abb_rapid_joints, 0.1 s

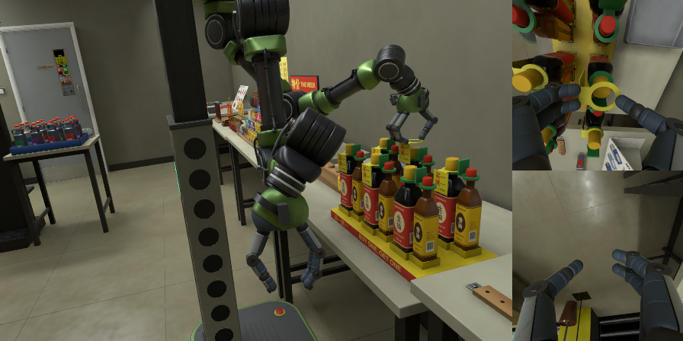R joints 97 4 114 -41 -104 -99, -40 -641 196, -3 -21 -98, 99 -17 1, 42, tips 0 -30 145, 12 29 147, -12 29 146. L joints -57 39 77 -33 -90 -132, 478 -275 279, 1 0 -100, 100 -2 1, 44, tips 0 32 130, 12 -30 130, -12 -29 131. Torso joints 674. Base. Camera -192 -1118 536, 23 93 -29, 96 -27 -10
T_ROB_R: MoveAbsJ [96.9,4.4,114.4,-41.4,-104.3,-98.7], vmax, fine, tool0;
T_ROB_R: g_MoveTo 41.6;
T_ROB_R: Set_thumb [0.0,-30.0,145.0];
T_ROB_R: Set_index [11.5,28.8,146.7];
T_ROB_R: Set_middle [-11.5,28.6,146.4];
T_ROB_L: MoveAbsJ [-56.7,38.8,77.1,-32.8,-90.0,-131.9], vmax, fine, tool0;
T_ROB_L: g_MoveTo 44.1;
T_ROB_L: Set_thumb [0.0,31.8,129.6];
T_ROB_L: Set_index [11.5,-29.6,130.5];
T_ROB_L: Set_middle [-11.5,-29.3,130.7];
Set_torso [673.5];
Set_base [0.0,0.0,0.0];

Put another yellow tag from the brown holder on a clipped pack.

T_ROB_R: g_MoveTo 41.8;
T_ROB_R: Set_thumb [0.0,-29.5,145.1];
T_ROB_R: Set_index [11.5,28.9,146.6];
T_ROB_R: Set_middle [-11.5,28.5,146.2];
T_ROB_L: MoveAbsJ [-56.7,38.7,76.7,-32.7,-89.5,-131.6], vmax, fine, tool0;
T_ROB_L: g_MoveTo 29.2;
T_ROB_L: Set_thumb [0.0,28.3,128.6];
T_ROB_L: Set_index [11.5,-28.6,130.6];
T_ROB_L: Set_middle [-11.5,-25.3,129.2];
Set_base [0.0,-0.1,0.0];
